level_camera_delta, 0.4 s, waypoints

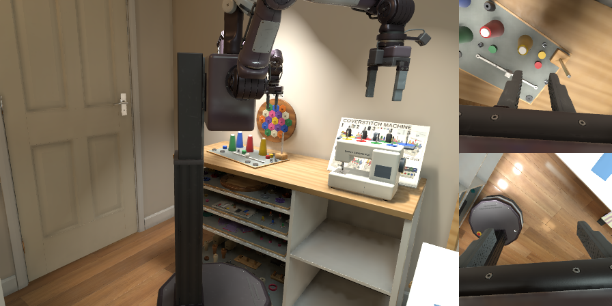R 412 50 856, 0 100 0, 14 0 -99, 110. L 250 195 1825, 0 100 0, 93 0 -37, 35. Base. Camera 1251, 1 25 97, 100 -3 0

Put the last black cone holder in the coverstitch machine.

R500500500500500500500 L500500500500500500500 B498510575
